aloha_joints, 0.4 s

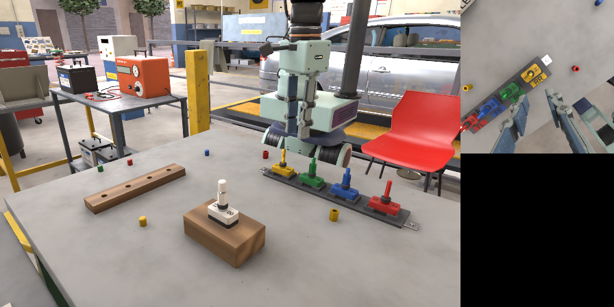R joints -53 10 -24 121 6 49 49, 357 198 999, 0 1 -100, -40 -92 -1, 34. Torso joints 358. Base. Camera 917 512 1201, -67 -63 -39, -68 73 -1
[-0.919, 0.181, -0.412, 2.115, 0.102, 0.857, 0.858, 0.25, 0.358, 0.000, 0.000, 0.000]

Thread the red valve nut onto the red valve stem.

[-0.723, 0.111, -0.380, 2.326, 0.060, 0.712, -0.081, 0.25, 0.358, 0.000, 0.000, 0.000]
